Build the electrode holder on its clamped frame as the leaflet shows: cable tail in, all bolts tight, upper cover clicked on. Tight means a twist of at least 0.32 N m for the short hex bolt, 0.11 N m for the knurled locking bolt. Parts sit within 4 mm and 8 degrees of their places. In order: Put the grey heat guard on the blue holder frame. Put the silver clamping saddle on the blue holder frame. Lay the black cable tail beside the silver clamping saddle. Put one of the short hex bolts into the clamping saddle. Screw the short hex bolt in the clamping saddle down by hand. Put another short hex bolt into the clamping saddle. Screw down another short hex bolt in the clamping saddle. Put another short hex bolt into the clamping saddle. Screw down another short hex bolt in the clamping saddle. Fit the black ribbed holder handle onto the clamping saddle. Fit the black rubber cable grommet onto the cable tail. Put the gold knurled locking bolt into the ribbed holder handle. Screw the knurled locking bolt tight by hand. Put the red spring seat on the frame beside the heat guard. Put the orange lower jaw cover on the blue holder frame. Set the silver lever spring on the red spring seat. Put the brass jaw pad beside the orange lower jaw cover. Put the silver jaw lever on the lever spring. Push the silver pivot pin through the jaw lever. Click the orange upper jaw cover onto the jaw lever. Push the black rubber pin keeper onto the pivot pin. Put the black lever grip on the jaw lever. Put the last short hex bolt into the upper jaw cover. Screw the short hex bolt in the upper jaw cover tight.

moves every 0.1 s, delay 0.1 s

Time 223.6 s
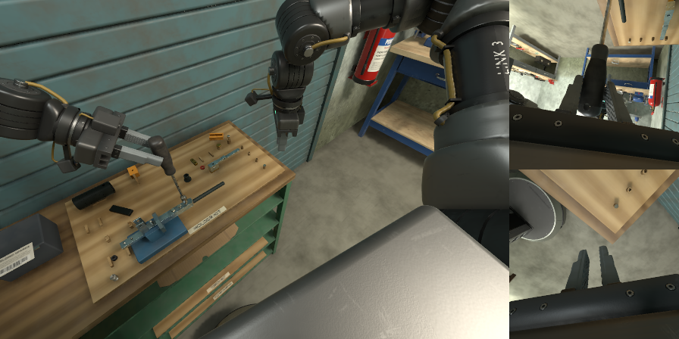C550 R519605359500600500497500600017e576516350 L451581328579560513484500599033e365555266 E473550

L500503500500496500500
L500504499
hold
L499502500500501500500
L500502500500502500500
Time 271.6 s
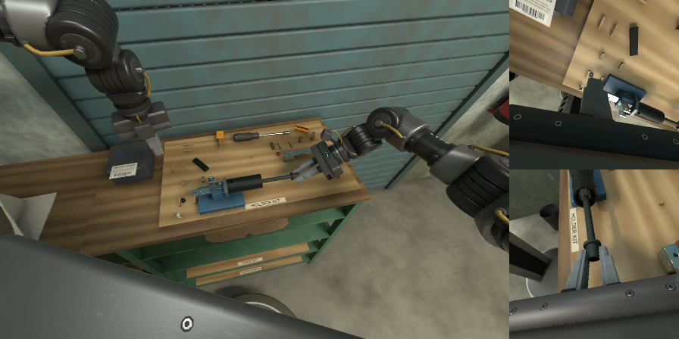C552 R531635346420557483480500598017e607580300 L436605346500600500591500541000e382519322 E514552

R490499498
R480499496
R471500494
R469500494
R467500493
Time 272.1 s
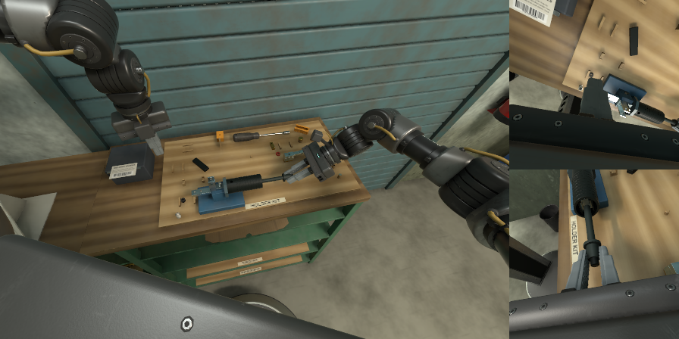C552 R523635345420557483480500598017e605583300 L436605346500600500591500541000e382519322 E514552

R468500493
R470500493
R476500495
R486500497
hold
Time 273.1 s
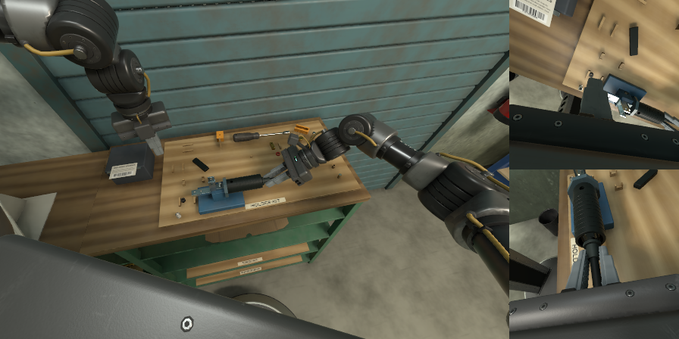C552 R509634342419557483480500598017e598587302 L436605346500600500591500541000e382519322 E514552

R499500499
R498500499
R497500499
R496500499
R496500499
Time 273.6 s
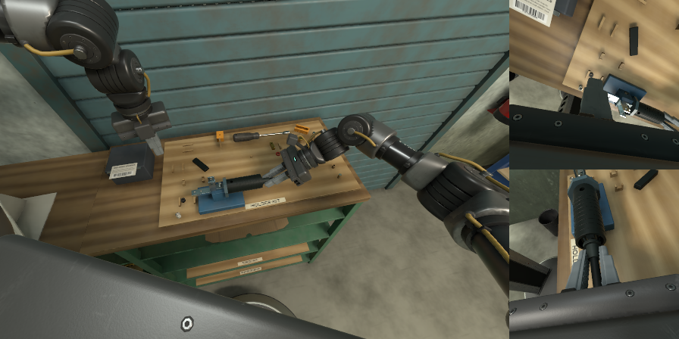C552 R507634342420557483480500598017e597588302 L436605346500600500591500541000e382519322 E514552

R497500499
hold
R499500500
hold
hold
R499500499500500500510
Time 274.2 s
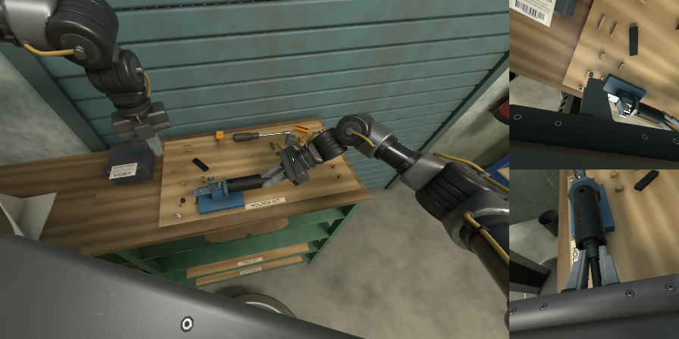C552 R507634341419557483480500598017e597588302 L436605346500600500591500541000e382519322 E514552

R499500499500500500507
hold
hold
hold
hold
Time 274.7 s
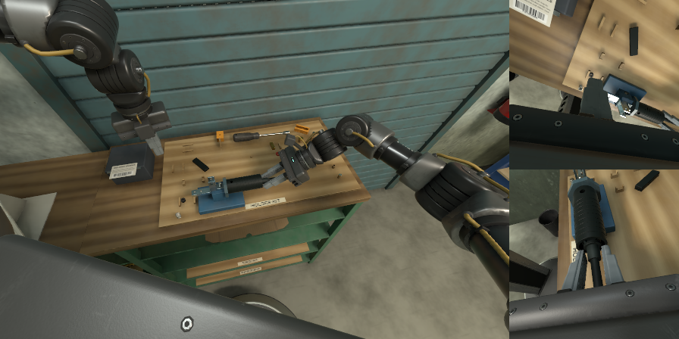C552 R506634341420557483480500598024e597588302 L436605346500600500591500541000e382519322 E514552

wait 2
R509493502
R516485504
R518471504
R513459502
R507447501
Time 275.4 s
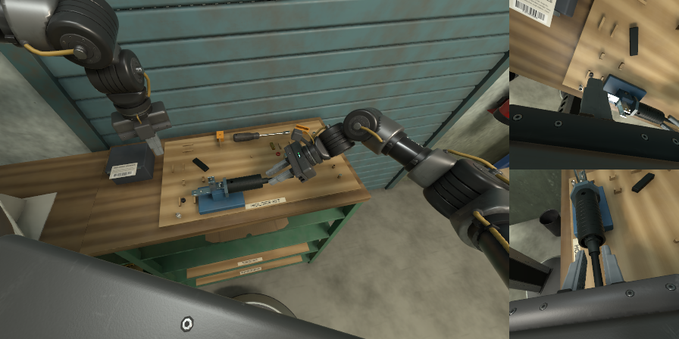C552 R511629342419557483480500598024e600585302 L436605346500600500591500541000e382519322 E514552

R502445500
R500454499
R500469500
R500484500
hold
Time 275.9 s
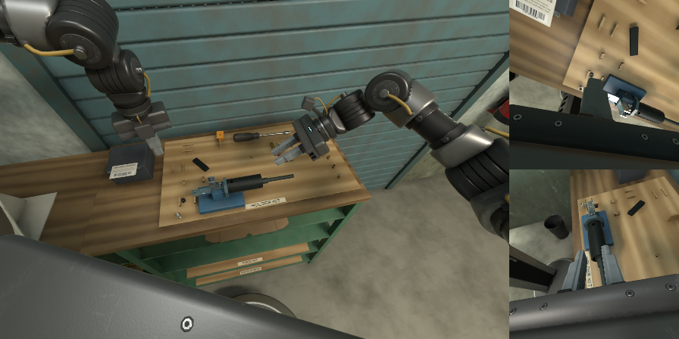C552 R513606343420557483480500598024e604574304 L436605346500600500591500541000e383519322 E514552

hold
hold
B500500503
B500500511
B500500525
B500500538
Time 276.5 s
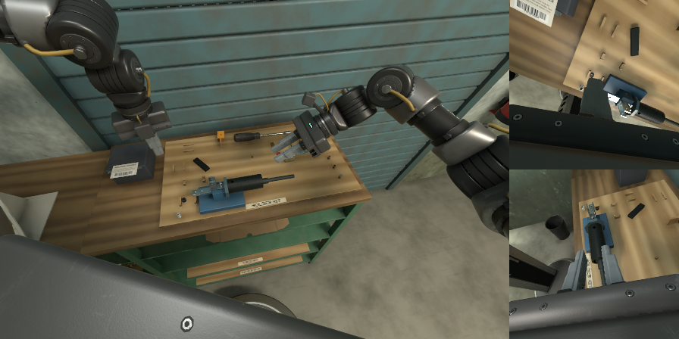C552 R513605343419557483480500598024e602573305 L436605346500600500591500541000e381519321 E514552

R497500500 L497500499 B500500551
B500500561
L498500499 B500500570
B500500576
B500500580
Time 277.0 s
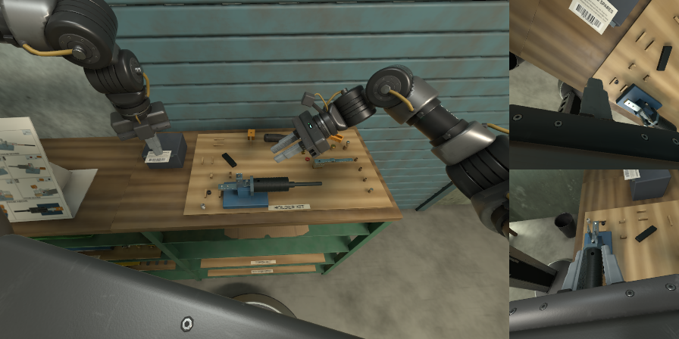C552 R513605343419557483480500598024e604573304 L436605345500600500591500541000e382519322 E514552

R499499499 B500500582
B500500582
L499500499 B500500578
R501500500 B500500574
B500500567
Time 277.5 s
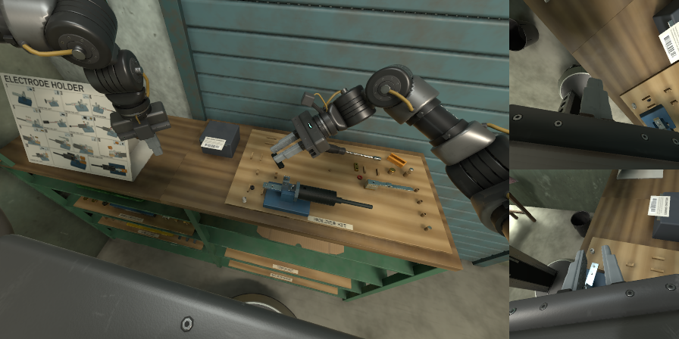C552 R512605343420557483480500598024e604573304 L436605345500600500591500541000e382519322 E514552

L501499500 B500500556
B500500547
B500500534
R502500500 L502500500 B500500521
hold
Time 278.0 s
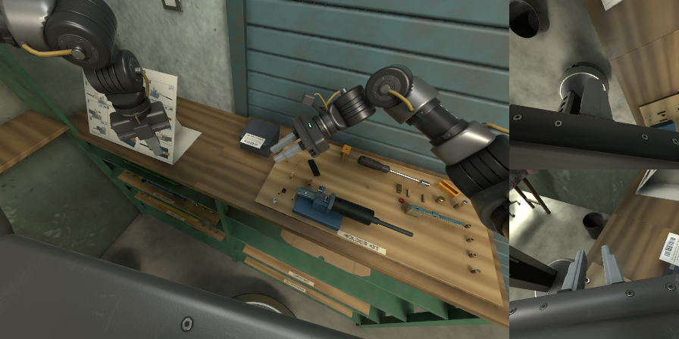C552 R513605343420557483480500598024e604573304 L436605345500600500591500541000e382519322 E514552

R503500499 L503500501
hold
L501499500
hold
R499499500
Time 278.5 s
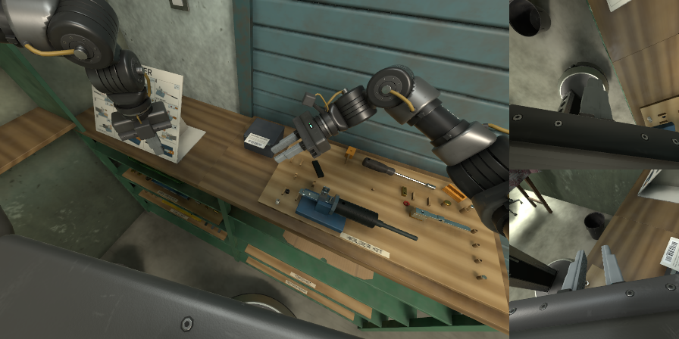C552 R513605343419557483480500598024e604573304 L436605346500600500591500541000e382519322 E514552

hold
hold
hold
E496500
E477500
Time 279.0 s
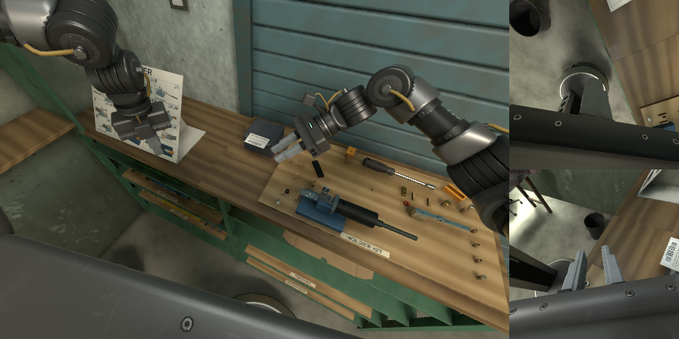C552 R513605343420557483480500598024e604573304 L436605346500600500591500541000e382519322 E514552

E446500
E410500
E383499
E372499
E380499
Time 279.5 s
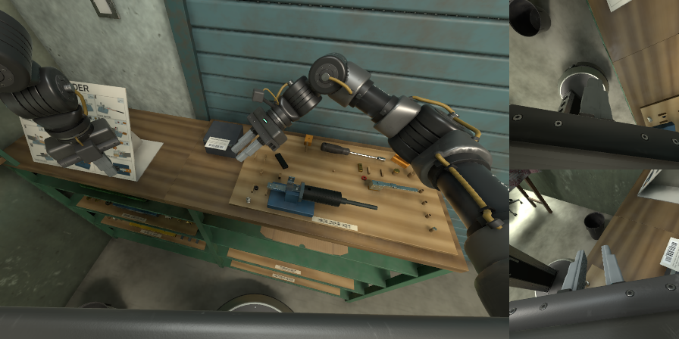C552 R480605342428557460452500588024e578573331 L406605322500600500575500566000e361519284 E497552

E404499
E440500
hold
hold
hold
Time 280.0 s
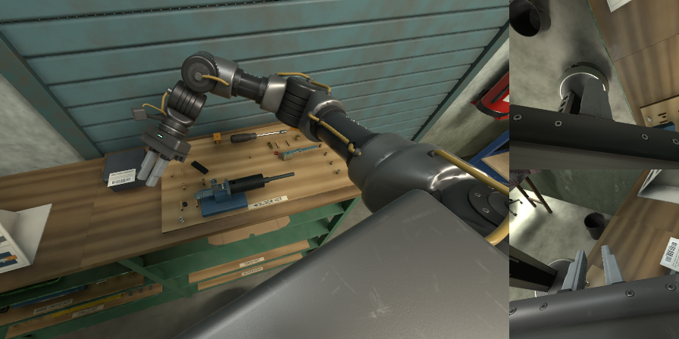C552 R433605321454557432418500557024e525573356 L375605270500600500537500593000e352519216 E470552

hold
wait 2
R509502507501502497500e508495504
R520505515502505494500e521489509
R534508527503508489500e534480512
R545511535504511486505e539476514
